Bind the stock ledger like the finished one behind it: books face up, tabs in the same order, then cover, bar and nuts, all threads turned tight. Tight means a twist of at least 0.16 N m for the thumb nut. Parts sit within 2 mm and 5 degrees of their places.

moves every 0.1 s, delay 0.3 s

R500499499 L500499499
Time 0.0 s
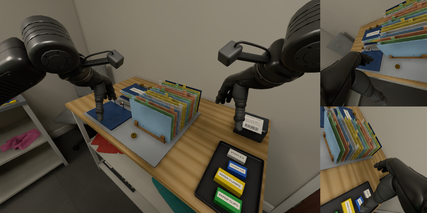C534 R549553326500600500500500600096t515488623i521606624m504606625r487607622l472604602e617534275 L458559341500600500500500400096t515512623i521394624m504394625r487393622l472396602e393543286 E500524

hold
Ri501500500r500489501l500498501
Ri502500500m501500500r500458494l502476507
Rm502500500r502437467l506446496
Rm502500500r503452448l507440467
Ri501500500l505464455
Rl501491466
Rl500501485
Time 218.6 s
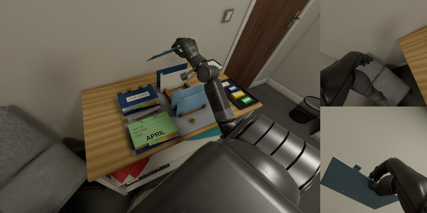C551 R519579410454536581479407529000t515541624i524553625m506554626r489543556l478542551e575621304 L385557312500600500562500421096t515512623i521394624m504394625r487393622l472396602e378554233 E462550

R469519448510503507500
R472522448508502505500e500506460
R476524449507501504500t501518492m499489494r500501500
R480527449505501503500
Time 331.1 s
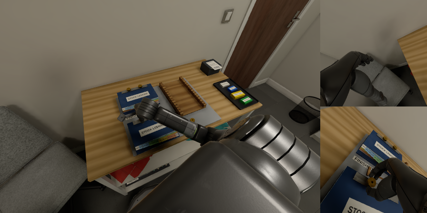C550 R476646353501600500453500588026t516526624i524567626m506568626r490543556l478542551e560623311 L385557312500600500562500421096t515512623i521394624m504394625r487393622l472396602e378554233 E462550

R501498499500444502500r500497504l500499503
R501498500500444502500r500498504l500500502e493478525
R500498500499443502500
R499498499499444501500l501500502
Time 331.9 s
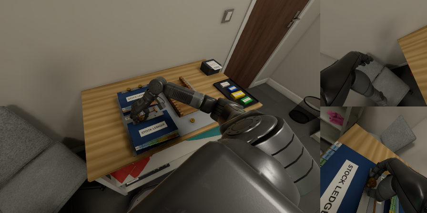C551 R476646353501600500409501458028t515525624i524569625m506569626r490540564l478540557e566603333 L385557312500600500562500421096t515512623i521394624m504394625r487393622l472396602e378554233 E462550

R500498499500445500500l501499501e453483515
R500498499500454500500t500505500i500497500m500495499e463478515
Rt500501500i500496500
R501499499500503499500m500496500
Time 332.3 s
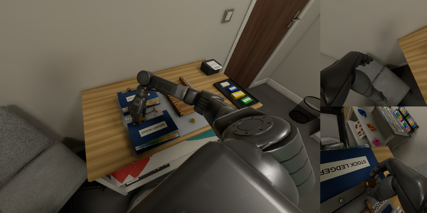C551 R476646352500600500462500408028t515525624i524569625m506569626r490540566l478540559e549599339 L385557312500600500562500421096t515512623i521394624m504394625r487393622l472396602e378554233 E462550

R502500499500532500500t500503499i500501500m501500500
R502500500500551500500t501512497i500498499m500497498r500500499l500501499
R503500500500560500500t502521494i499493498m499492497r500500497l500500497e555508489
R502499499500562500500t504530489i498488496m499488494
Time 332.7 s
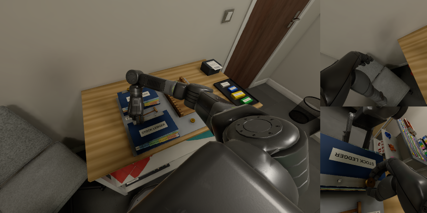C551 R477646352500600500497500400024t515526625i524565625m506564625r490540566l479539560e541594343 L386557312500600500562500421096t515512623i521394624m504394625r487393622l472396602e379554233 E462550

R501499498500563500500t505530489i498487496m499486494r500500497l501500497
R500499498500562501500t505527490r500500497
R500498497501560501500t505525491i498488497m500487495l501501498e536514474
R499498497501559501500t505522492i498490497m501489496r500500497l500500498e519534463
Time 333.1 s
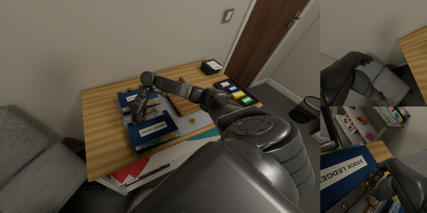C551 R477646353501600500423501436019t513530623i523565624m506563624r490540563l479539557e564597337 L385557312500600500562500421096t515512623i521394624m504394625r487393622l472396602e378554232 E462550

R500499497500559501500t505520493i499491497m501490496l500500498e505542459
R500499498500560501500t505518495i499492498m500492497r499501497l500500498
R500499498501561500500t505516495i499493498m500493497l500501498
R500499498501562500500t505515496i498494498m500492497
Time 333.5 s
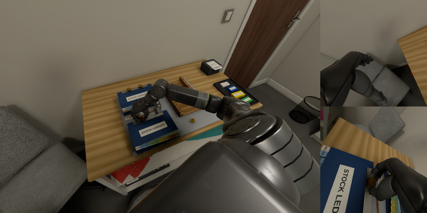C551 R477646353501600500400501500018t512530624i523564625m506563625r491540560l479540554e573603329 L385557312500600500562500421096t515512623i521394624m504394625r487393622l472396602e378554233 E462550

R500498498501563500500t505513496r500501499l500501499
R499498498501563500500r500501499l500501499
R499498498501563500500t504515496i499492498r500501499
R499498498501557500500t504517495i499491498m499491497r500501499
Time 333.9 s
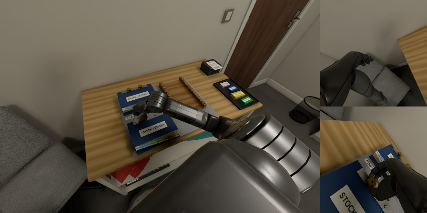C551 R477646353500600499439501579019t513530624i524565625m506564625r490541557l479540552e563621313 L385557312500600500562500421096t515512623i521394624m504394625r487393622l472396602e378554233 E462550

R499498498501537500500r500501499
Rm500491496
Rt503516495i498491497
Rt503515495
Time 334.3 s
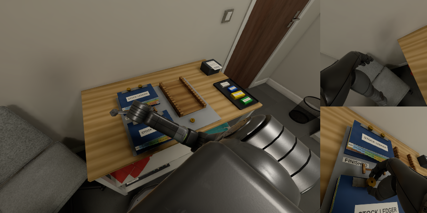C550 R477646353500600500513500599019t514530624i524565625m506564625r490542556l478541551e542628304 L385557312500600500562500421096t515512623i521394624m504394625r487393622l472396602e378554233 E462550

R500498499500500500500t503514496i498492498m500492497
R500498499500498500500t501507498i499496499m500496499
R500499499500495500500t500501500i501500500m499500500
R500499499500481500500t500499500i500501500m500501500
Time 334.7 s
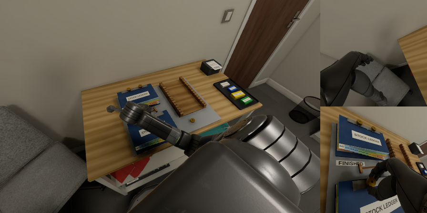C551 R477646352500600500520500598019t514530624i524565625m506564625r490543556l478541551e541629304 L385557312500600500562500421096t515512623i521394624m504394625r487393622l472396602e378554233 E462550

R500499499500460500500t500499500i500502500m500501500
R501499500500445500500t500498500i500502500m501502500e557483522
R502499500500439500500i500501500
R502499500499438501500m500500499
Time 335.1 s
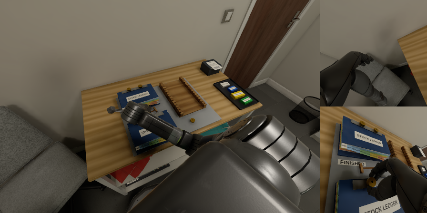C550 R477646353501600500503500600023t514529624i524567625m505566625r490543556l478541551e548627306 L385557312500600500562500421096t515512623i521394624m504394625r487393622l472396602e378554233 E462550

R501499500499439501500i500499500
R501498500499440501500
R500498500500440501500
R500498500500442501500e506459537
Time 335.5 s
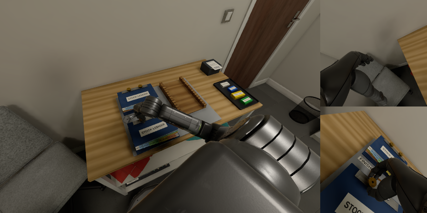C551 R476646352501600500429501571025t514527624i524568625m506568625r490543556l478541551e569616317 L385557312500600500562500421096t515512623i521394624m504394625r487393622l472396602e378554233 E462550

R500498501499443501500e494463537
R501498502499444501500
R501499501499441501500
R500498499499439501500
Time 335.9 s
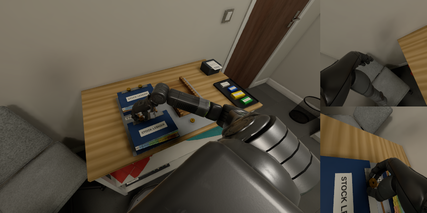C551 R476646352501600500400501507025t514527624i524567625m506567625r490543556l478541551e573605328 L385557312500600500562500421096t515512623i521394624m504394625r487393622l472396602e378554233 E462550

R499498499500438500500t500499500m500501500r500499502l500499501
R499498499500438500500t501499500i500501500r500500503l500500503
R499498499500439500500r500500503
R500498499500448499500i500496500m500497501r500498508l501498507
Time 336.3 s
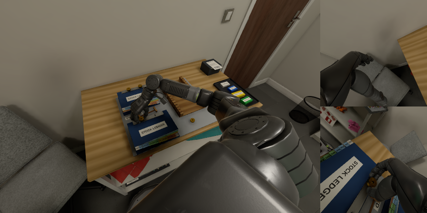C551 R477646352500600500424500435025t514527624i524567625m506567625r490543556l478541551e562598337 L385557312500600500562500421096t515512623i521394624m504394625r487393622l472396602e378554233 E462550

hold
R501499499500502499500m500496500r500499505
R502499500501532500500t501507499m500498499
R502499500501552500500t501517496i498495498m500495497r500501498l500501498e545508493
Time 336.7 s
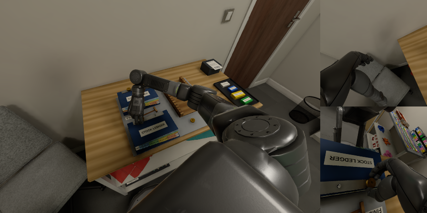C551 R476646352499600500494500400027t515525624i524567625m506567625r490541561l478540555e542595342 L385557312500600500562500421096t515512623i521394624m504394625r487393622l472396602e378554233 E462550

R502499500500560500500i498494498r500500497l501500497
R501499499499562500500t503516496i498492498m500495498r500500497l501500497
R501499498500562501500t504517495i499491497m500494497r500500497l501501498
R501499498500561501500t505518494i499490496m500493497r500500497l500500498
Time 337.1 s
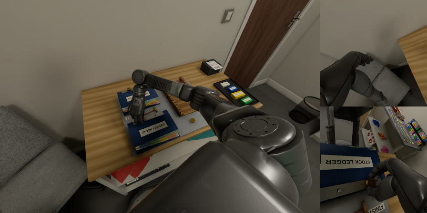C551 R477646353500600501465501406020t514528624i524564625m506563624r490540565l479539559e549596341 L386557312500600500562500421096t515512623i521394624m504394625r487393622l472396602e378554233 E462550

R500499497500560501500t505519494i499489496m500492497r500500497l500500498e535515474
R499498497500560501500t506521493i498487496m500490496r500500497l500500498e518534462
R500498497500559500500l500501498e504542458
R500498498500559500500i498488497m500490497r500501498l500501498
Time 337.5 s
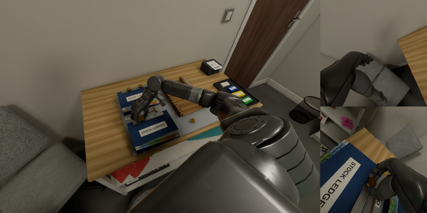C551 R477646353501600500408501462019t513530624i524564625m506563624r490540561l479540555e569598335 L385557312500600500562500421096t515512623i521394624m504394625r487393622l472396602e378554233 E462550

R500499498501560500500t506519494m499491497
R500498498501562500500t506518495r499501498l500501499
R500498498501563500500t506516495i498489497m500492497r499501499l500501499
R499499498501563499500t505514496i498491497m500493498
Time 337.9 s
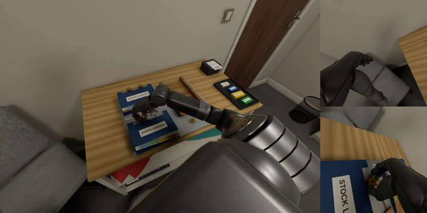C551 R477646352500600499408501539018t513530624i524564625m506563624r490541558l479540552e572611321 L385557312500600500562500421096t515512623i521394624m504394625r487393622l472396602e378554232 E462550

R499499498501563499500t504513496i498492497m500495498r500502499
R499498498500557499500t502509498i499494499m500497499r500501499
R499498498500533499500t501503500i500498500m500499500r500499500
R500499498500505499500t500499500i501500500m500501500
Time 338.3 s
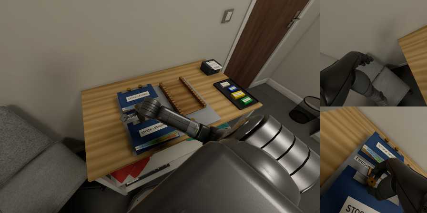C550 R477646353500600500477500597019t515530624i524565625m506562624r490542556l478541551e550627306 L385557312500600500562500421096t515512623i521394624m504394625r487393622l472396602e378554233 E462550

R500499499501474500500i500501500
R501499499500452500500t501498500i500502500m500501500
R501499499500441500500t500498500i500502500m500502500e560480525
R501499499500439500500t500498500
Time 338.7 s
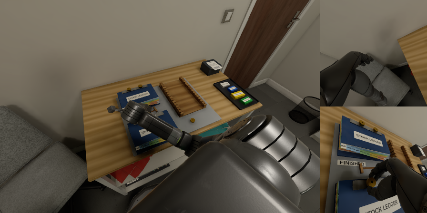C550 R477646353500600500510500599022t514529624i525566626m506564625r490541556l478541551e546628304 L385557312500600500562500421096t515512623i521394624m504394625r487393622l472396602e379554233 E462550

R500499499500438500500m500501499
R500499500499439501500
R500499500499441501500
R501499500499441501500
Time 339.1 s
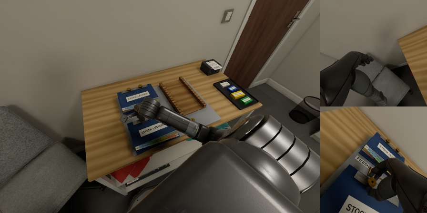C550 R477646352501600500437501578026t515526624i525568626m506567625r490541556l478541551e566619315 L385557312500600500562500421096t515512623i521394624m504394625r487393622l472396602e378554233 E462550

R501498501500442501500i499501500r500499502l500499502e494476528
R500498501499442501500i499500500m501500501r500501504l500499503
R499498500499440500500m501501501r500499505
R499498499499440500500r500499504
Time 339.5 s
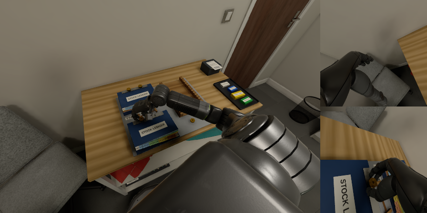C551 R477646352501600500400501508027t515526624i525568626m506567624r490541556l478541551e572605328 L385557312500600500562500421096t515512623i521394624m504394625r487393622l472396602e378554233 E462550

R499498499500438501500t500499500r500499504l500500502
R499499498500439501500
R499498498500439500500r500500502
R500498498500441499500t500502500i500496499m500498500r500500502l501499504e451477517
